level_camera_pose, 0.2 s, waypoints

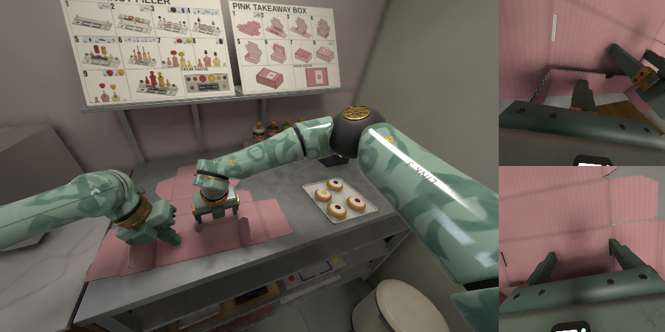R -101 427 343, -10 96 27, 95 1 32, 100. L -194 408 246, 37 92 10, 89 -38 24, 0. Base. Head -18 35. Camera 443, 0 57 82, 100 0 0
R475607336490596527595501532100 L451602312537592510589462524000 B500500500 E500500

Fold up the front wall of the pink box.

R475610336491596525594501533100 L451596308537593508590462522000
